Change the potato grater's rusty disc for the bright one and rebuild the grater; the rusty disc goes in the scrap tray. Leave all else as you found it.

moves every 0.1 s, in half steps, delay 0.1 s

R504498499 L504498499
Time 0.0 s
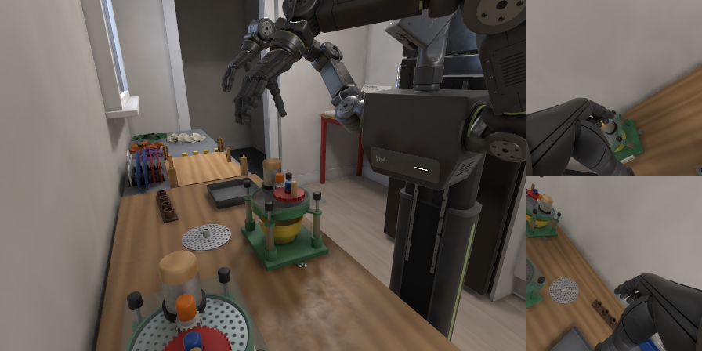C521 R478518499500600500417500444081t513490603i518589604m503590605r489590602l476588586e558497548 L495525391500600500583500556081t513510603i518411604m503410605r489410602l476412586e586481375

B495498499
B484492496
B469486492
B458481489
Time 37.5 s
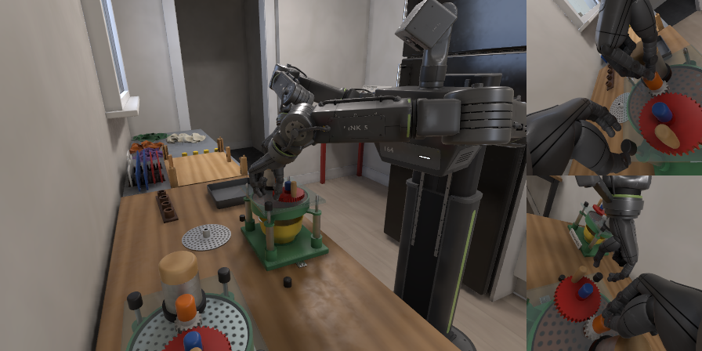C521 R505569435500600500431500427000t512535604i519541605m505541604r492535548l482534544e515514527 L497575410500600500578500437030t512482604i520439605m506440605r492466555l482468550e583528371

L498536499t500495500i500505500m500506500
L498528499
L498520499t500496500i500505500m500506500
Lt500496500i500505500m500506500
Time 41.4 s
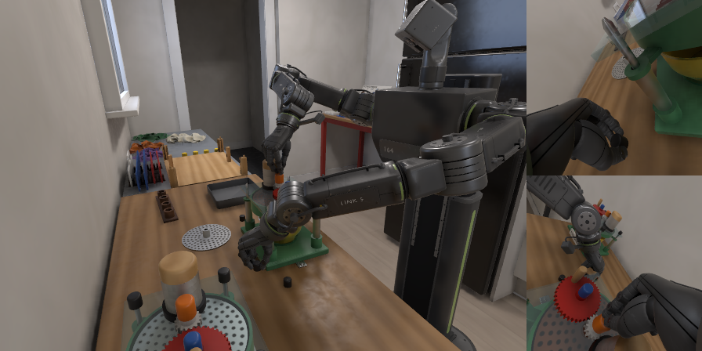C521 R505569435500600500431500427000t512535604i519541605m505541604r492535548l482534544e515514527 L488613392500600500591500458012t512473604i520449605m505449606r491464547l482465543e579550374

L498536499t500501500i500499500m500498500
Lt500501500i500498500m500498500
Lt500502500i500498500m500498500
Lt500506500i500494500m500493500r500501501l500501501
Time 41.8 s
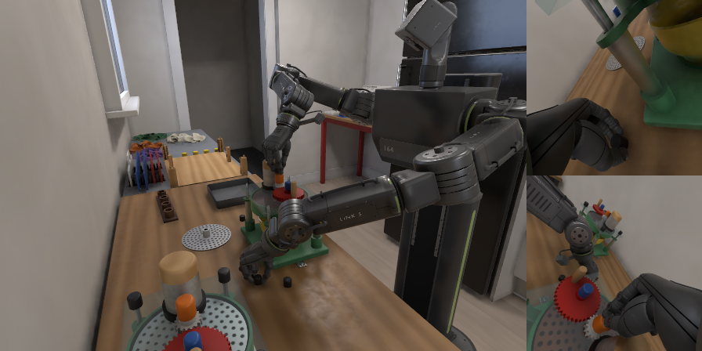C521 R505569435500600500431500427000t512535604i519541605m505541604r492535548l482534544e515514527 L488621392500600500591500460016t512475604i520447605m505447606r491464547l482465543e578554376

Lt500506500i500493500m500492500r500500503
Li500495500r500501503l500501503
Lt501502500m501498499r500501506l501502504
R498518501t501505499i500499500m501500500l500501500 L499488498l501501505
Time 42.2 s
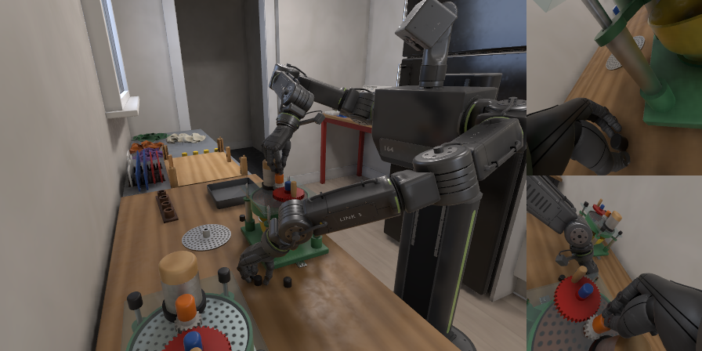C521 R505569435500600500431500427000t512535604i519541605m505541604r492535548l482534544e515514527 L488621392500600500591500460029t512481604i520440605m505439606r491465550l481466544e578555376

R501502502t501488502i503515503m501516503r500500501l500500501 L499466498r500501504
R501484504t500469502i502535502m501530503r500499506l501499505 L499432498500496500500r500500502
R500460508t500462501i501538500m501537501r500499504l500499503 L500400500500490500500r500500501l500500501
R498444521493504498500t500470498i499524497m499530498 L506376505500482500500
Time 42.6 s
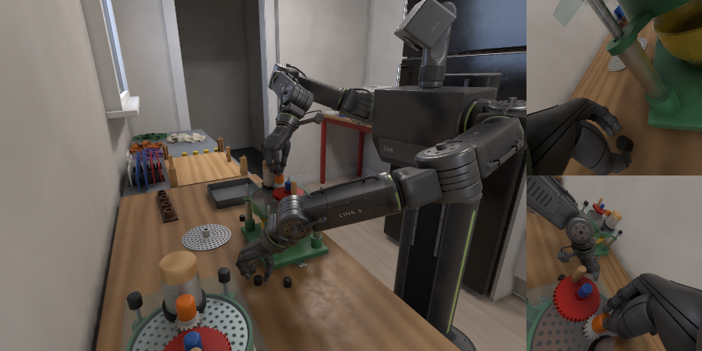C521 R504569435500600501431501427017t512525606i522556608m506553606r492535550l482534545e515514527 L487617391500600500592500460030t513482604i520440605m506439605r492466555l482467549e579551375

R492442538483508491500t500486498i498511498m499514498r500500502l500500501 L510362512500476500500e512392486
R484458553472512483500t500496499i499504499 L516364525500474500500t500502500i500498500m500498500e511390495
R475472562467514479500 L518370540502472499500e512388505
R470488567464514477500r500500502l500500501 L523382558502470499500e513388515
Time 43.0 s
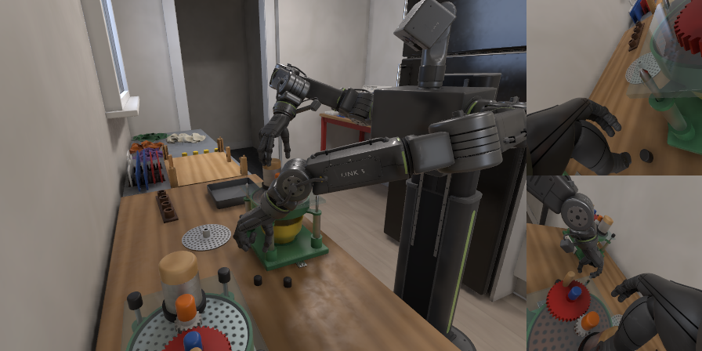C521 R503560439504600493429498430072t512497605i520581606m505582605r492534554l482533548e517514535 L488596393499600499596500471030t513482604i520439605m506439605r492466555l482467550e581535371

R471498569464514477500l500500501 L531392574502470499500e512388528
R474510566462514476500l500500501 L537406589500470500500e510400534
R477522561462514476500 L543418602500470500500e507418538
R481540549462514476500r500499500 L545428608500470500500
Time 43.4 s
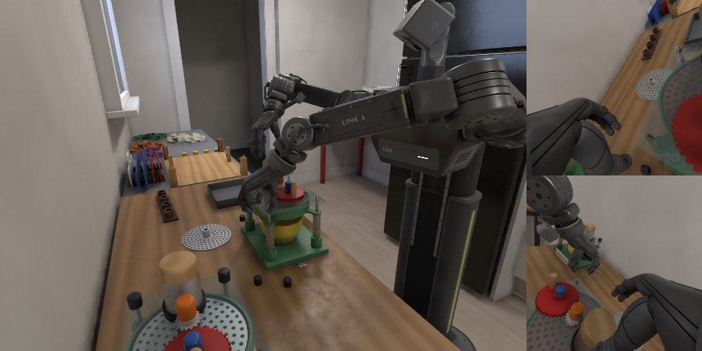C521 R498559449516595472423494436072t512497605i520581605m505582605r492534555l482533549e522524552 L492578404500600500599500487033t513484604i520438605m506437605r492466555l482467550e584517374

R486554536464514477500l501500501 L546434612502468499500
R492558521467514479500 L546436612502468499500
R497552511471512481500 L546438613502470499500e500430575
R502538506480510487500l500499500 L542458598500472500500
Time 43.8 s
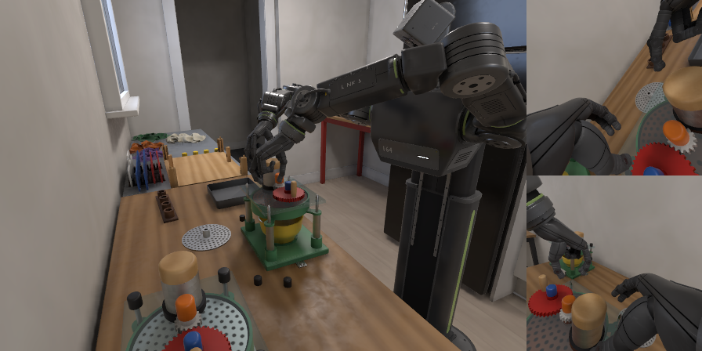C521 R496566456525584452418492444072t512497605i520581605m505582605r492533555l482533550e527533562 L499567421500600500600500504033t513484604i520438605m506437605r492466555l482467550e584504382

R503522503 L532494574500476500500
R502510501495502497500 L521516544500482500500
L512520519
hold
